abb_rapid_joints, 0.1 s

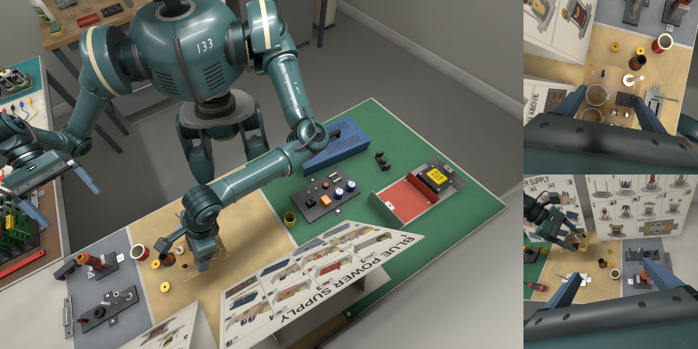R joints 16 45 19 129 -106 94 -5, 432 -295 258, 63 43 -64, 57 -82 1, 110. L joints 70 13 -67 79 -111 80 -8, 537 -41 123, 15 -36 -92, -92 -39 0, 84. Torso joints 442. Base. Camera 723 167 747, -52 -2 -85, 11 99 -9
T_ROB_R: MoveAbsJ [16.4,45.3,18.6,129.4,-105.9,93.6,-4.7], vmax, fine, tool0;
T_ROB_R: g_MoveTo 110.0;
T_ROB_L: MoveAbsJ [69.6,12.5,-67.1,78.8,-110.7,80.2,-7.6], vmax, fine, tool0;
T_ROB_L: g_MoveTo 83.9;
Set_torso [442.3];
Set_base [0.0,0.0,0.0];

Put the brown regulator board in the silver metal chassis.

T_ROB_R: MoveAbsJ [16.4,45.3,18.6,129.5,-106.0,93.6,-4.6], vmax, fine, tool0;
T_ROB_L: MoveAbsJ [69.6,12.7,-67.1,79.0,-110.7,80.2,-7.6], vmax, fine, tool0;
T_ROB_L: g_MoveTo 74.2;
Set_base [-4.5,12.6,0.5];
